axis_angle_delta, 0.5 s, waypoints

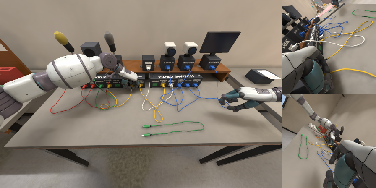R 557 -442 80, 16 41 -90, 32 84 44, 11, tips 24 36 133, 26 81 135, 9 54 93. L 758 67 24, 9 1 -100, -19 98 -1, 0, tips 24 -46 132, 27 -69 135, 9 -54 89. Base. Head 0 45. Camera 248 0 478, 71 0 -71, 0 -100 0

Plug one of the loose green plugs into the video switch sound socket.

right position: -1.7 11.9 2.5; rotation: -0.24 0.02 0.97 33.4; gripper: 1.1; thumb: 0.0 0.0 0.0; index: -0.1 0.0 0.0; middle: 0.0 0.0 0.0
left position: -5.9 0.3 5.1; rotation: -0.41 0.76 0.50 0.2; gripper: 0.9; thumb: 0.0 0.8 0.1; index: -0.1 -1.1 0.0; middle: -0.1 0.1 0.3
base: -0.1 0.0 0.0
head: 0.3 -0.2
